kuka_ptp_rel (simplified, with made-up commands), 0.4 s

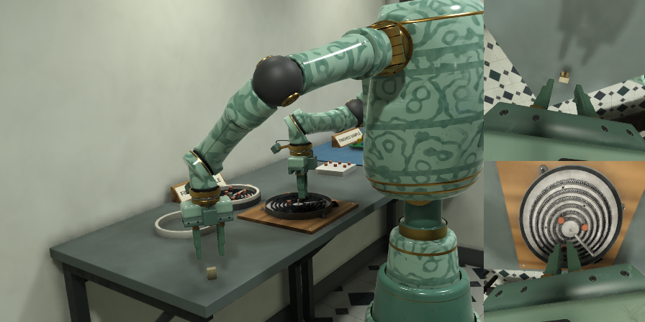R joints 47 7 -77 93 85 -120 111, 341 28 69, -1 0 -100, 14 -99 0, 11. L joints 83 76 -118 93 100 -60 -9, 363 490 67, 1 0 -100, -71 -70 -1, 40. Torso joints 409. Base. Camera -312 1421 551, 51 -83 -23, -86 -51 -7

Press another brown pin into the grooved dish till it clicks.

R: PTP_REL {A1 -1.60, A2 0.01, A3 -0.30, A4 -2.14, A5 -3.47, A6 3.18, A7 -3.17}
R: GRIP(0.2)
